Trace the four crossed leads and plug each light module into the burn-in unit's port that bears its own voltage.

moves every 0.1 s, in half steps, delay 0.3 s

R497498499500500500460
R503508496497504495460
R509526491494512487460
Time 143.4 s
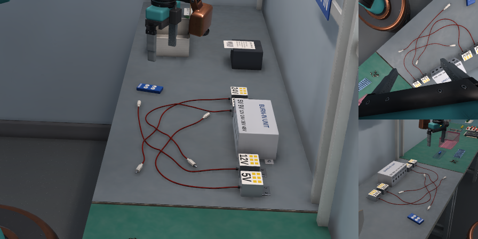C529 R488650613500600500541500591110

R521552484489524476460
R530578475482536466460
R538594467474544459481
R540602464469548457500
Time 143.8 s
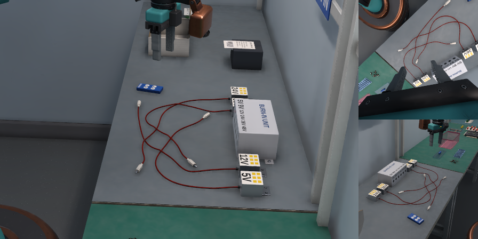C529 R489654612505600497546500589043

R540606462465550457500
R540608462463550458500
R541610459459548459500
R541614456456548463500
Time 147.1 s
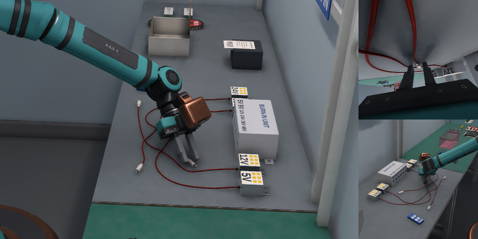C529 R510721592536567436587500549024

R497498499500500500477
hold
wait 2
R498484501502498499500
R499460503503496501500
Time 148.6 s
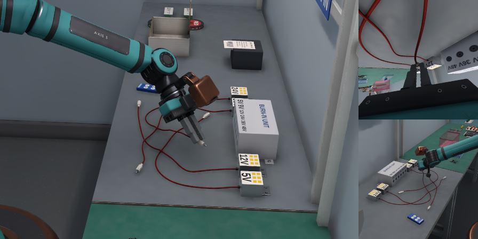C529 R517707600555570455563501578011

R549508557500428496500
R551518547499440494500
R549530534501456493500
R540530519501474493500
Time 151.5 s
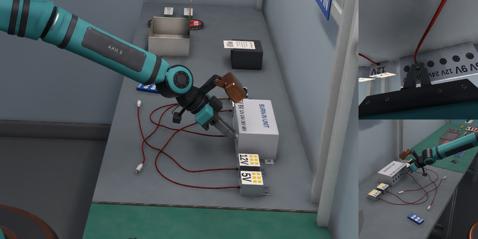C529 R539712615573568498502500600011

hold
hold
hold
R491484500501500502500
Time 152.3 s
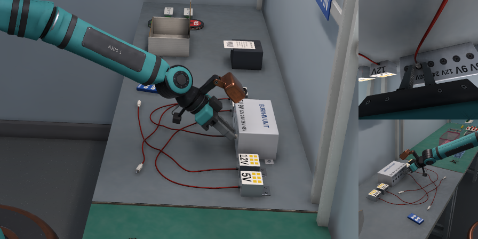C529 R539711615573568498502500600023

R457464582501450502500
R470486591500444500500
R479500593501444497500
R482504594503442496500
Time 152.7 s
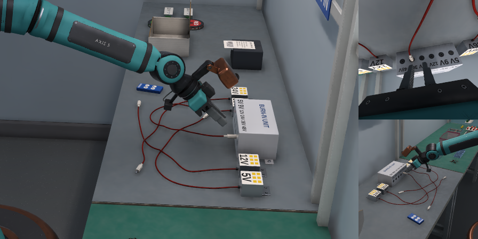C529 R531702623571570510486500599023

R479506598503440496500
R478508605505434496500
R476510610505432496500
R475508613506430495500
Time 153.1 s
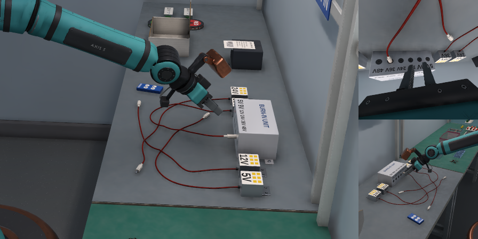C529 R528703638565570531457500590023

R477506601505436496500
R481506582505448497500
R484504556504464498500
R490502531
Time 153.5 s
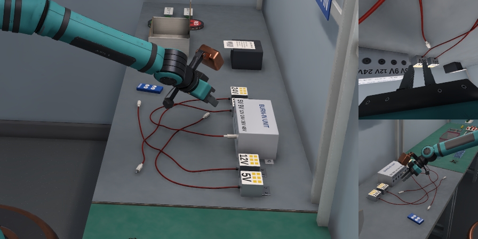C529 R525705655551568553427500569023

R493498514502490499500
hold
hold
R499498498
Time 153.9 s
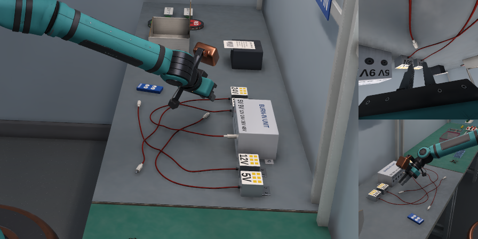C529 R524705662542566562418500557023

R499502498
R496522495500498500500
R493544494500496500500
R492562493500494500500
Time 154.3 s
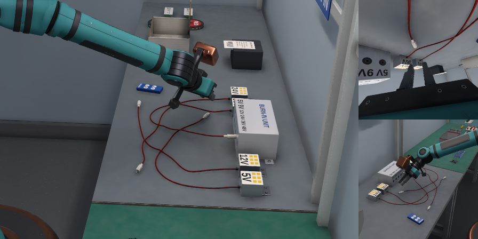C529 R524705662542566562417500556023

R494570492500494500500
R495564494
R496550495
R495530498
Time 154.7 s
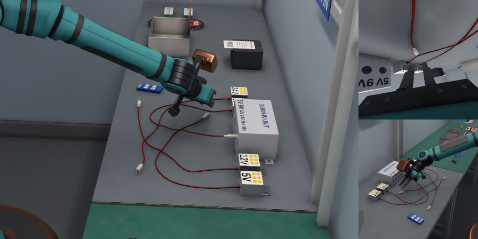C529 R523714661540566563416500554023

hold
R497504499
hold
hold
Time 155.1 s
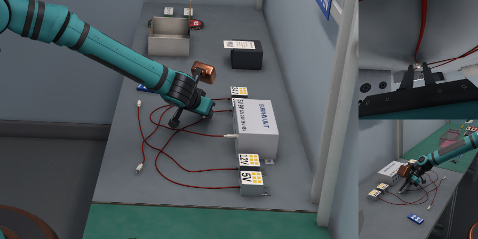C529 R522721661540566564415500553023

hold
R499496498500500500477
hold
hold
hold
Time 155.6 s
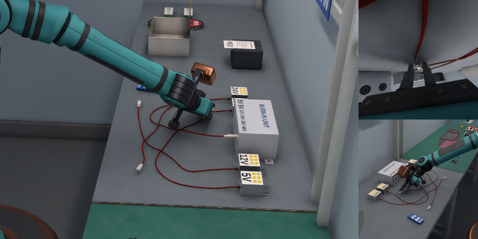C529 R522721661540566564415500553023

R497484499
R497460499498502501500
R501436493496516502500
R507424486495534503500
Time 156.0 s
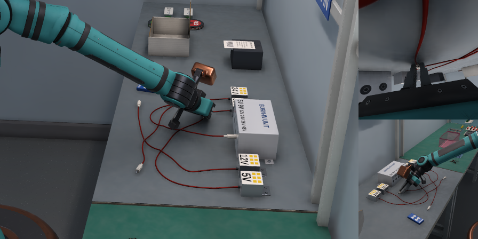C529 R523721661540566564415500553011

R510430478495552503500
R511448475496560502500
R512464473498562501500
R511478475500556500500
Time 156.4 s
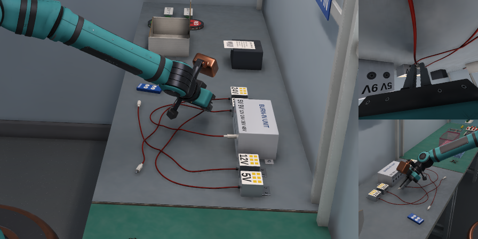C529 R523711659547569556423500564011

R510486478501550497500
R507490481501546497500
R507494481501544497500
R507496481500542500500
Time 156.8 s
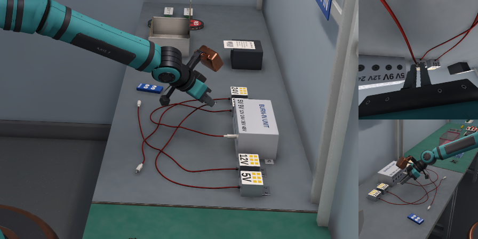C529 R526707655561570538447500585011

R507496481500540500500
R509498481499542498500
R512502479501544497500
R516508477500548496500
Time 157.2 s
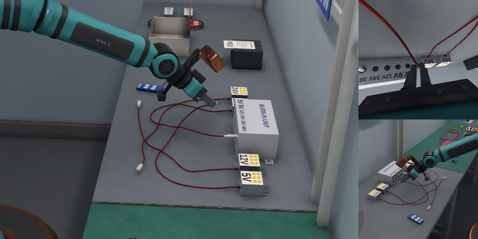C529 R527707652568569523468500595011

R523514478500544496500
R530524484501534493500
R528524489501522493500
R519518493
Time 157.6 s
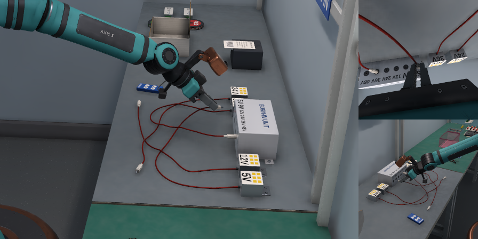C529 R529709649573569506492500600011

hold
R501500497499502498500
hold
hold
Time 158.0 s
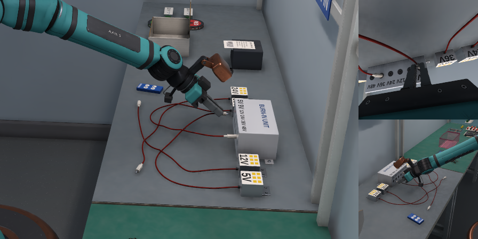C529 R533712648575566499501500600011

hold
R504498500
R512498501
R521498501
R522498501
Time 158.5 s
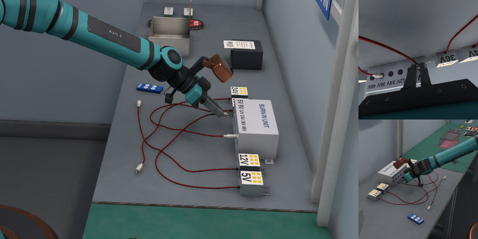C529 R533712648575566499502500600011

R524498500
R522496501
R524496500
R526496499
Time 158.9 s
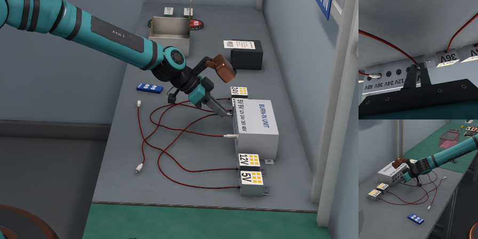C529 R536713648575566499502500600011

R526498499
R522498499
hold
R515496500
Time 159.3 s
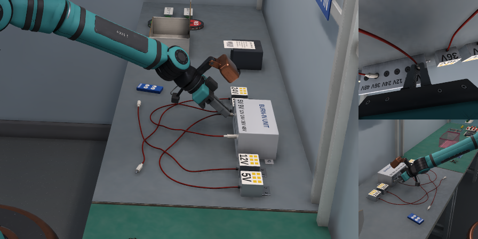C529 R539713648574567499502500600011

R506496499
R497496499
R496496500
hold
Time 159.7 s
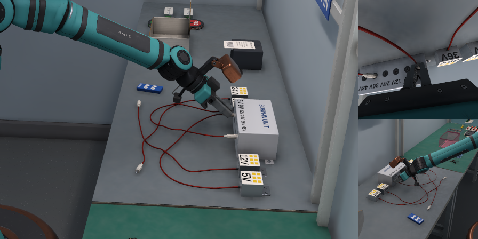C529 R539713648574568499502500600011

hold
hold
R497496499499500498512
hold
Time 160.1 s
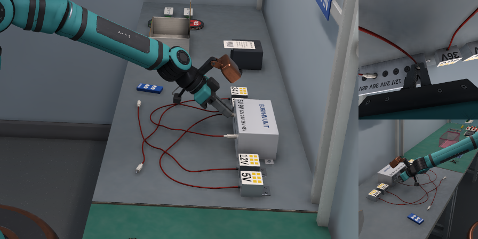C529 R539713648575567499502500600011

hold
hold
hold
hold
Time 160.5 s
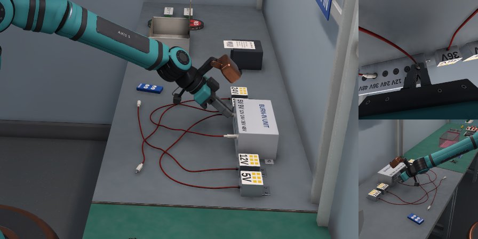C529 R539713648575566499502500600011

R490486498501500502500
R477466498502500504500
R457444487501510506500
R433430469502526508500
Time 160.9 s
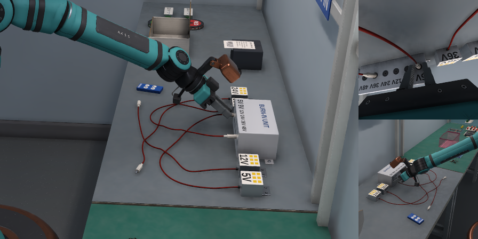C529 R539712648575566499502500600023

R421436449502544508500
R421458431501558506500
R426480422499568503500
R431496418498572501500
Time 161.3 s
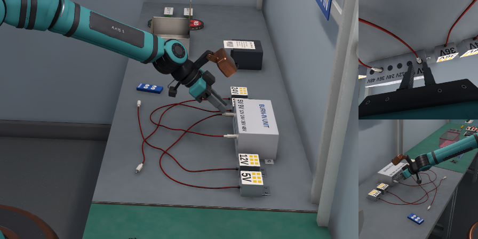C529 R533705646573569494509500600023

R432502415497576499500
R433502412499576498500
R432504415497576499500
R430504416498576501500
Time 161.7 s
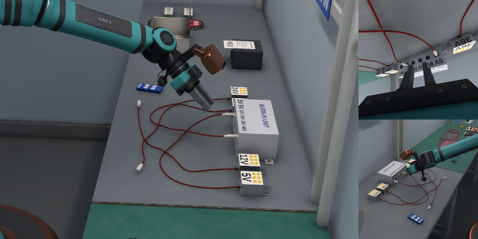C529 R521701634565570470543500590023

R428504417498576501500
R429504418498576501500
R427504419498576501500
R428506421498576501500
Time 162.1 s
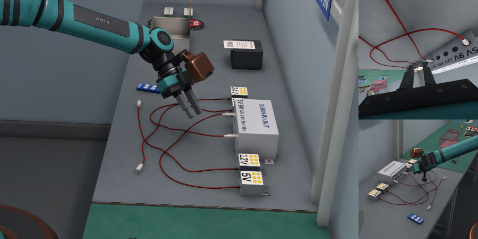C529 R510702621547570446575499566023

R426506422498576501500
R424504423498576501500
R425504425498576501500
R425504425498576501500
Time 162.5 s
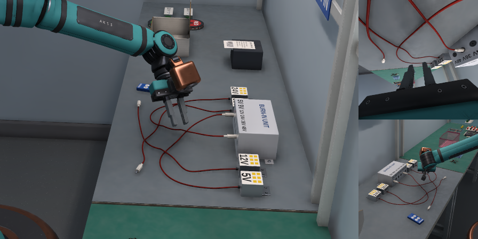C529 R499703608522570432595499531023

R427504428498574501500
R429504432498572501500
R435502440498566501500
R446502450499554503500
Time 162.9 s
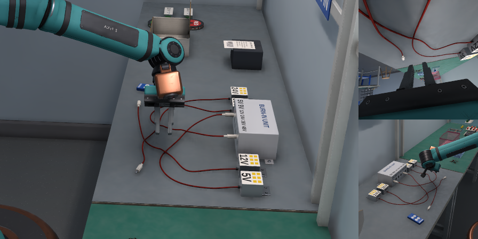C529 R487705597493570429600499490023

R462502465499540503500
hold
hold
hold
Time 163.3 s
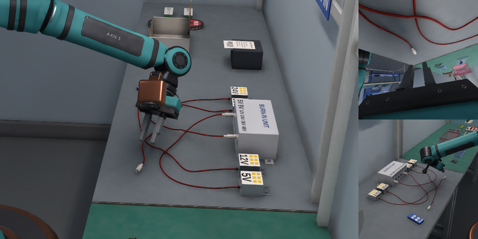C529 R478705588470569435591500458023

hold
R494518492500488500500
R492538484500478500500
R489560481500468500500
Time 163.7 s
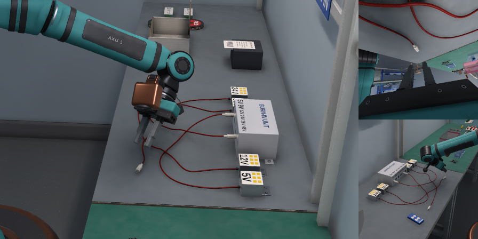C529 R476706586464569437587500451023

R489570481499468498500
R492566488
R494554492
R498534496502494499500
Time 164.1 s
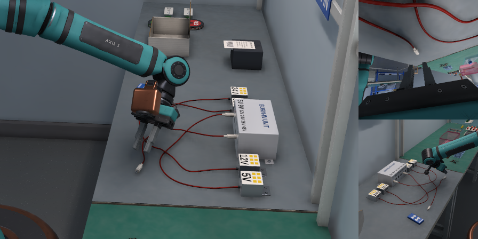C529 R475712584472569433592501461023

hold
R497504499
R497498499500500500500
R497498499
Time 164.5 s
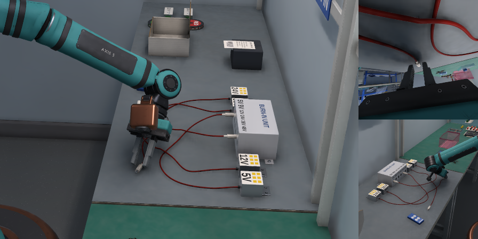C529 R475720583477569431595500469023

hold
R497498499500500500477
hold
hold
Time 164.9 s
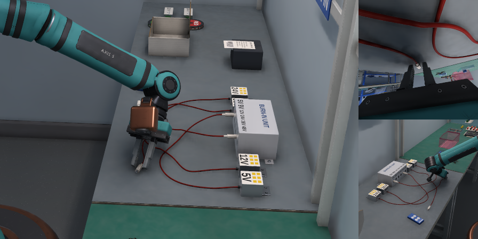C529 R475721583477569431595500469023

hold
R497482499
R498454501502500499500
R507426506504492498500
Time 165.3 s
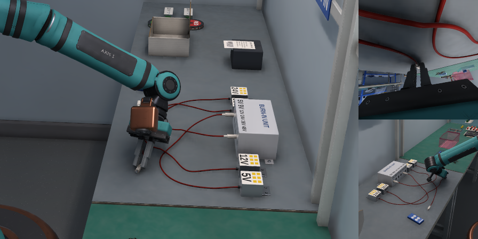C529 R475721583477569431595500469011

R525404515505474497500
R544410528505456497500
R562432539504438498500
R573460548502428499500
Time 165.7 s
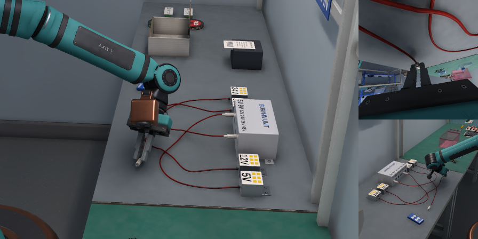C529 R476712584480570431596500473011

R577482552500424500500
R578492554502422499500
R579496556501420497500
R579496556501420497500
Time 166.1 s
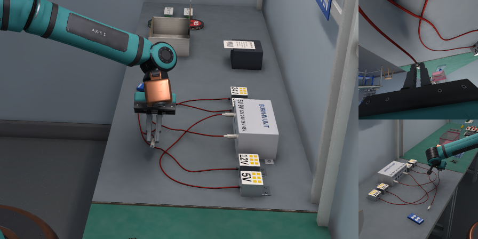C529 R487704590505571430600501508011

R578496559501420497500
R577498561502420499500
R575500562502420499500
R575498562502418499500
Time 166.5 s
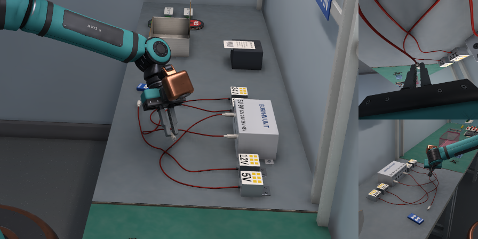C529 R499703599534571438587501549011

R573498563501420497500
R573498563501420497500
R572500566501420497500
R574506565501422497500
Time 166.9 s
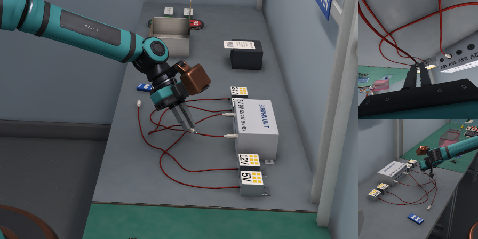C529 R512703609556572459559501581011

R577520561503426496500
R573534548502440495500
R564546532501458493500
R545544516501476493500
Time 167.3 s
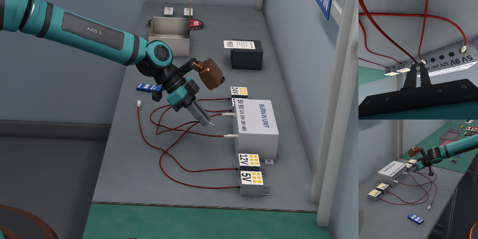C529 R524704619568572485520501598011

hold
hold
hold
hold
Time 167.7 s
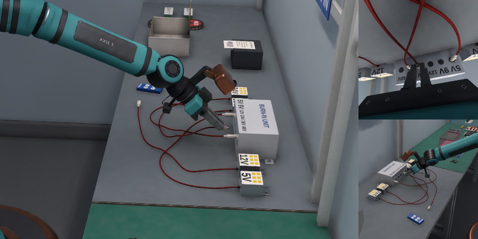C529 R533711623572569499502500600011

R506502499
R513504500
R522502499
R524500500
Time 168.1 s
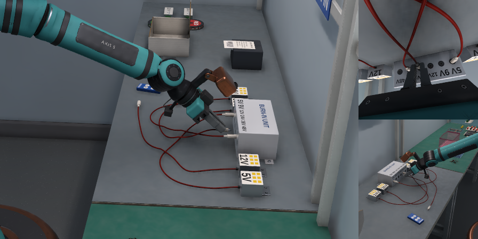C529 R533712623572569499501500600011

R523496498
R524496500
R524496500
R526496499
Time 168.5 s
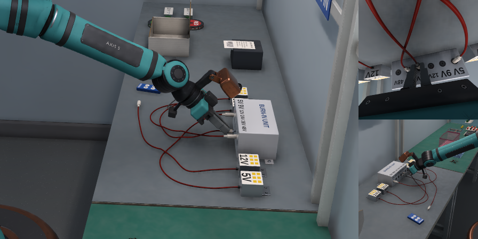C529 R537713623572569499501500600011

R523498498
R522498499
hold
R517498499
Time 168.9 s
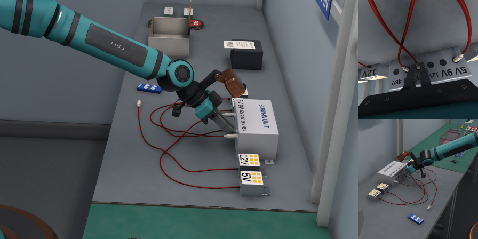C529 R539713623571571499501500600011

R505498497
R495498498
hold
R495498498
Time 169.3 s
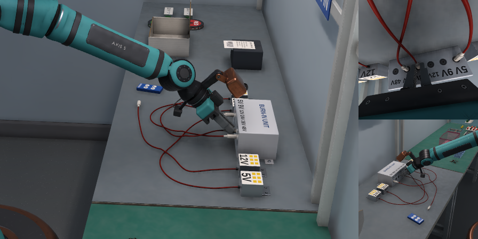C529 R539712623571571499501500600011

hold
hold
R495498498500502500512
hold
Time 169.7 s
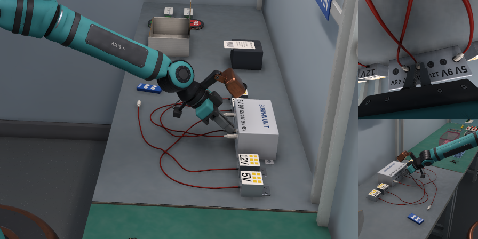C529 R539713623572569499501500600011

hold
R497496499
R491484500
R478464499499500503500
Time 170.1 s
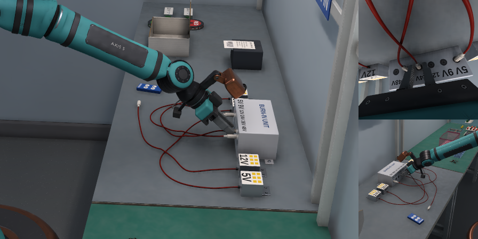C529 R539713623572569499502500600023

R453444509500492504500
R428430525499480507500
R413438545501464506500
R410458562500452504500
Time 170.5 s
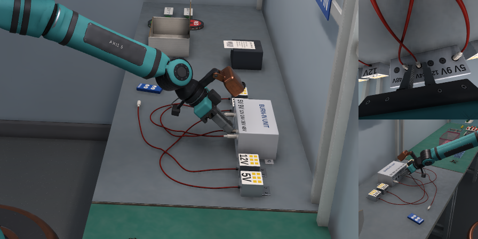C529 R536709623571570499501500600023

R412480572501442502500
R415496577502438499500
R415502579503436496500
R411504583503434496500
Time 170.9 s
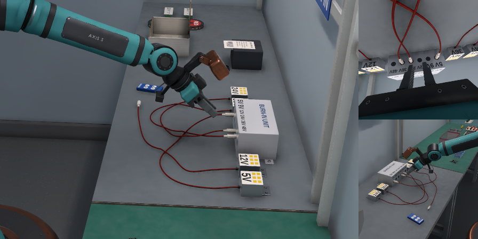C529 R523702632568572514479500598023

R405504586503432496500
R403504589504428498500
R400504588504426498500
R398506589504426498500
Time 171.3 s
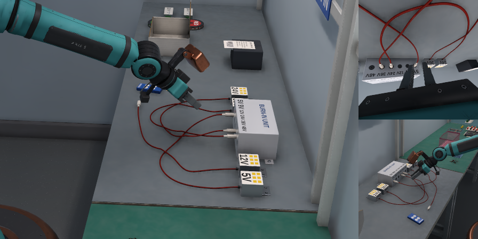C529 R510702645560571537447500585023

R397506587504426498500
R395504587504426498500
R395506587504426500500
R395506582504428500500
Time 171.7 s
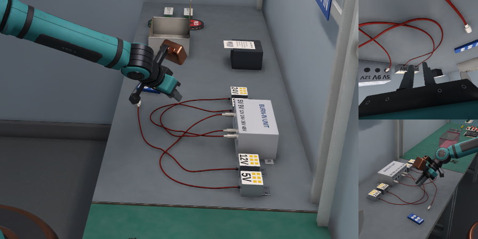C529 R494704659541570558418501558023

R399506578505430502500
R413506565505440502500
R432504549503452501500
R455504532503470501500
